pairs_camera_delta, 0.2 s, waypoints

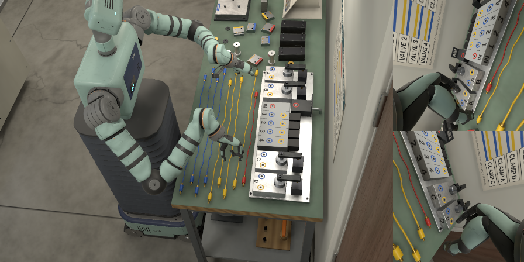R 136 103 1729, 7 88 48, 99 -2 -11, 30, tips 13 9 105, 13 67 105, 5 37 63. L 209 -245 1969, 22 17 96, -95 -18 25, 30, tips 13 -9 105, 13 -68 105, 5 -37 63. Base. Camera 1615, -13 -58 -80

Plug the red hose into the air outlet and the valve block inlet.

R: position x=+18 y=+18 z=+17 rotation rx=-8.2 ry=+2.8 rz=+3.7 grip=-15 thumb thumb_x=+0 thumb_y=+11 thumb_z=+0 index index_x=+0 index_y=-11 index_z=+0 middle middle_x=+0 middle_y=+0 middle_z=+0 | L: position x=+17 y=+20 z=+17 rotation rx=+7.5 ry=-0.3 rz=-4.7 grip=-15 thumb thumb_x=+0 thumb_y=-11 thumb_z=+0 index index_x=+0 index_y=+12 index_z=+0 middle middle_x=+0 middle_y=+0 middle_z=+0 | base forward=+0 left=+0 turn_left=+0.0
